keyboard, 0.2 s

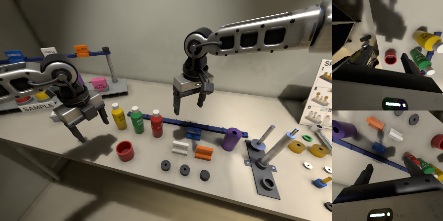R 80 303 354, -1 100 2, -91 0 -42, 86. L -240 342 286, 0 100 0, 53 0 85, 80. Base. Head 0 42. Camera 485, 0 67 74, 100 0 0

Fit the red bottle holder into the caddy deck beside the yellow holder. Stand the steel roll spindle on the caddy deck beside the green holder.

R> d25 r6 s5 q8 x3 L> d3 f3 s1 e1
